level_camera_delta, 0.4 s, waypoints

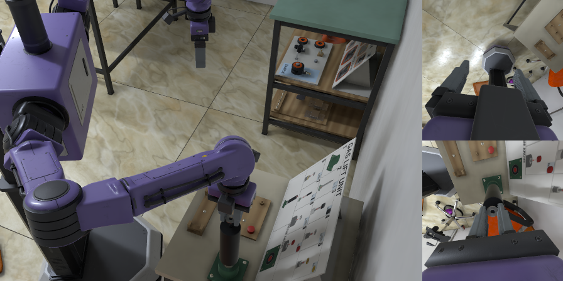R 39 842 550, 0 100 1, 92 0 -38, 23. L -40 755 1071, 0 100 0, 6 0 -100, 94. Base. Camera 1106, -1 73 69, 100 1 0

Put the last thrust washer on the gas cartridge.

R499508496499500500477 L500500501 B500500500
